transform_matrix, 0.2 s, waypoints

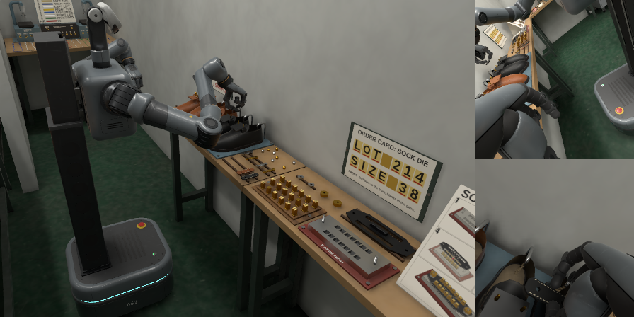R 578 -89 912, -1 -2 -100, 99 -12 -1, 8, tips 18 28 109, 25 60 109, 6 45 63, -14 43 57. L 250 441 875, 2 0 -100, -21 98 0, 45, tips 17 -4 124, 27 -88 125, 6 -44 75, -13 -40 66. Base. Camera -140 -1425 1485, 42 77 -48, 88 -47 3
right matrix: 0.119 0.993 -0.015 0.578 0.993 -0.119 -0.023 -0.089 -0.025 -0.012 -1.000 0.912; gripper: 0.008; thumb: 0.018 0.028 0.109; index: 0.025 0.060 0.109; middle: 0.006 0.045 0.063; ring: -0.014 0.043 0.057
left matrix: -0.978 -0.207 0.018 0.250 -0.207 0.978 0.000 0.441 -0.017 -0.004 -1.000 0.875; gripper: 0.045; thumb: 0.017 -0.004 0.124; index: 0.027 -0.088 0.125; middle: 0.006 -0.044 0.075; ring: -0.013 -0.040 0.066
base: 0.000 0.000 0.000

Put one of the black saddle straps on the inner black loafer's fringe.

right matrix: 0.118 0.993 -0.011 0.579 0.993 -0.118 -0.018 -0.082 -0.019 -0.009 -1.000 0.898; gripper: 0.000; thumb: 0.020 0.035 0.105; index: 0.024 0.053 0.106; ring: -0.013 0.043 0.057
left matrix: -0.978 -0.207 0.018 0.250 -0.207 0.978 -0.001 0.441 -0.018 -0.005 -1.000 0.876; middle: 0.006 -0.044 0.074; ring: -0.013 -0.040 0.067
base: 0.000 0.000 -0.001
